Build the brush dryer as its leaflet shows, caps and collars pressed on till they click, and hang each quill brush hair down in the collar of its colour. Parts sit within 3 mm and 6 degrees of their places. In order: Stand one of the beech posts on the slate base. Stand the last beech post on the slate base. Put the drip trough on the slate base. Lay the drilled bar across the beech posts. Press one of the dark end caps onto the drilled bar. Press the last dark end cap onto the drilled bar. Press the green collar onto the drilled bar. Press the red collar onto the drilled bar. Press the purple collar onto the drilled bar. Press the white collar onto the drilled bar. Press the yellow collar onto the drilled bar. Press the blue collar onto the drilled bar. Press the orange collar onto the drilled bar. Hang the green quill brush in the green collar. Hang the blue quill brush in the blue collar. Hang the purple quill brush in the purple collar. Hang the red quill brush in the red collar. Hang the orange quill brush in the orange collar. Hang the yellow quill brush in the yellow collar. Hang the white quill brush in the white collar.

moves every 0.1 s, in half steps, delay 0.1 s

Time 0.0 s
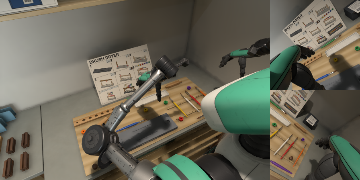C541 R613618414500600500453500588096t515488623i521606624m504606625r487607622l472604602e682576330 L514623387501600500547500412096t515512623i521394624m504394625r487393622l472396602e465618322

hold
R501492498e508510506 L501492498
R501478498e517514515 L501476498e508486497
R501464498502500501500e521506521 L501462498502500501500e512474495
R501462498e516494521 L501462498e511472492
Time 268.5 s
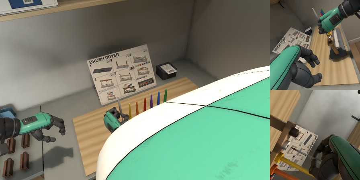C541 R478632364536521591407502536000t518535607i519554608m506545563r490543556l478542551e565636317 L420628336522597510433523430022t515472624i524435625m507435625r490460566l479461560e400575234

R502498496493500501500
R504498497493500501500
R504500497493500501500
hold
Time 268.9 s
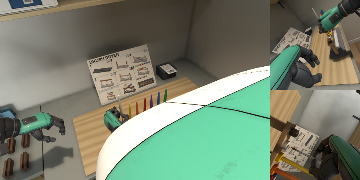C541 R478632364536525590407503536000t518535607i519554608m506545563r490543556l478542551e565636317 L420628336522597510433523430022t515472624i524435625m507435625r490460566l479461560e400575234

R501498498497500501500
hold
R500500500
hold
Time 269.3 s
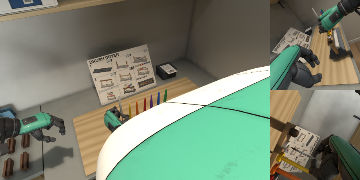C541 R479632364536527589407503536000t518535607i519554608m506545563r490543556l478542551e565636317 L420628336522597510433523430022t515472624i524435625m507435625r490460566l479461560e400575234

R500504500
R498508499502500501500
R498514499
R500520500
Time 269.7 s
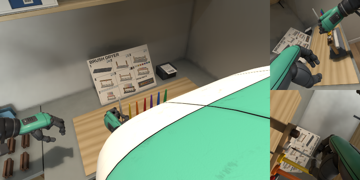C541 R478633364536527589407503536000t518535607i519554609m506545563r490543556l478542551e565636317 L420628336522597510433523430022t515472624i524435625m507435625r490460566l479461560e400575234

R500520500
R500516500
R500508500
Rt500505497
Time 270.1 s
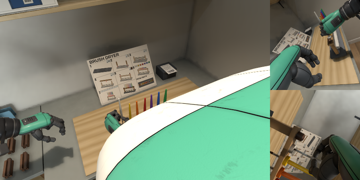C541 R478637364536527590407503536000t518535607i519554609m506545563r490543556l478542551e566637316 L420628336522597510433523430022t515472624i524435625m507435625r490460566l479461560e400575234

hold
hold
R501520498
R501542498e505502498
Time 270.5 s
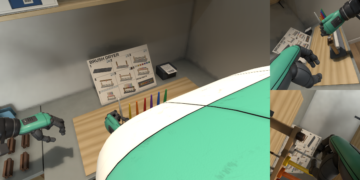C541 R478637364536527590407503536000t518535606i519554609m506545563r490543556l478542551e566637316 L420628336522597510433523430022t515472624i524435625m507435625r490460566l479461560e400575234

R500552500
R499546502
R500538500
R501526498
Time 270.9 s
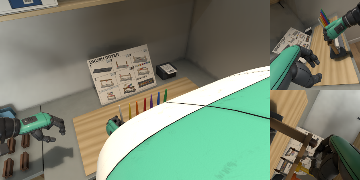C541 R478647364536527590407503536000t518535606i519554609m506545563r490543556l478542551e567638315 L420628336522597510433523430022t515472624i524435625m507435625r490460566l479461560e400575234

R500512500
R500506500
hold
hold
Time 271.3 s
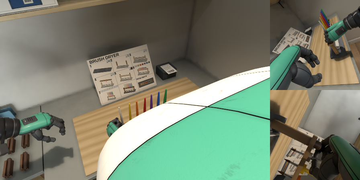C541 R478649363535527590407503536000t517535606i519554609m506545563r490543556l478542551e568638314 L420628336522597510433523430022t515472624i524435625m507435625r490460566l479461560e400575234

R500500500t500502499i500498498
Rt501500500i500499500
Rt500499500i500501500
R500496500t500498500i500502500
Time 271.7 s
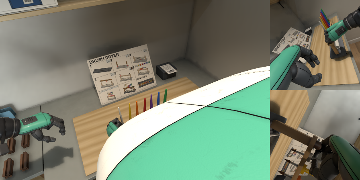C541 R478649363535527590407503536000t517535606i519554609m506545563r490543556l478542551e568638314 L420628336522597510433523430022t515472624i524435625m507435625r490460566l479461560e400575234

R500486500t500497500i500503500
R500472500t500497500i500503500
R500454500t500495500i499508499m500499505r500499502l500499503
R500440500t500497500m500498507r500498506
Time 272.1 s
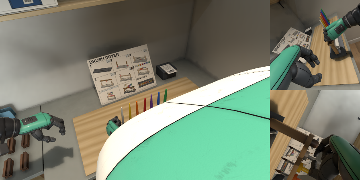C541 R478646363536527590407503536005t517531606i519557609m506545563r490543556l478542551e567638314 L420628336522597510433523430022t515472624i524435625m507435625r490460566l479461560e400575234

R500434500t501500500m500499509r500498504
R500434500r500497504l501498503
R500434500t500501500m500501504r500498504l501498503e483488517
R501434498l501499503
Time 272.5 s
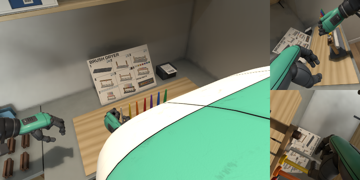C541 R478632364535527590407503536009t518530606i518564608m507543572r490540562l479539556e565637316 L420628336522597510433523430022t515472624i524435625m507435625r490460566l479461560e400575234

R502434501
R500434500m500500501r500500502l500500502
R498432495r500501501
R494430484r500501501
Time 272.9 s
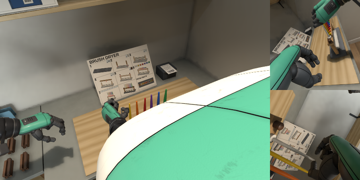C541 R478619363535527590407503536009t517530606i518564608m507544574r490539565l479539558e561634319 L420628336522597510433523430022t515472624i524435625m507435625r490460566l479461560e400575234

R484436459r500501501l500500501
R473442434
R466452416501500498500e433482488
R465462411e434466504
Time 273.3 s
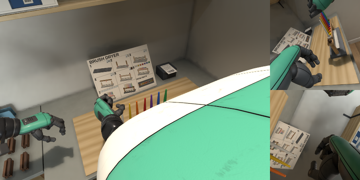C541 R475606354535527590407503536009t517530606i518564608m507544574r490540566l479539560e552632319 L420628336522597510433523430022t515472624i524435625m507435625r490460566l479461560e400575234

R468472421e442456519
R477478441e453456524
R488488468e473472516
hold
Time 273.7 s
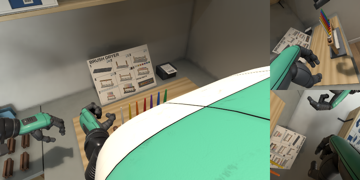C541 R469601339536526590407503536009t517530606i518564608m507544574r490540566l479539560e540624321 L420628336522597510433523430022t515472624i524435625m507435625r490460566l479461560e400575234

hold
hold
hold
hold
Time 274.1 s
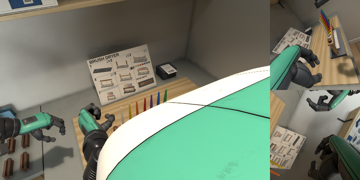C541 R469600339536526590407503536009t517530606i518564608m507544574r490540566l479539560e539623322 L420628336522597510433523430022t515472624i524435625m507435625r490460566l479461560e400575234

hold
hold
hold
hold
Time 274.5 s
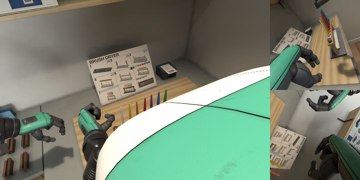C541 R469600339536526590407503536009t517530606i518564608m507544574r490540566l479539560e539623322 L420628336522597510433523430022t515472624i524435625m507435625r490460566l479461560e400575234

done
